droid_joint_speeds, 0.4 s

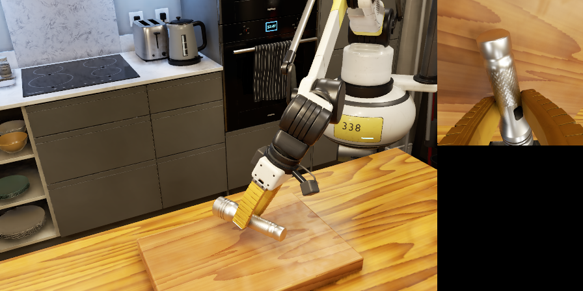R joints 4 64 120 -25 85 103, 774 -166 89, 5 -43 -90, 96 -24 17, 26. Torso joints 254. Camera 1465 78 639, -82 -35 -45, -37 93 -5

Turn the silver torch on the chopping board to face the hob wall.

[-0.01, 0.31, -0.28, -0.01, 0.30, 0.67, 0.97, 0.000]
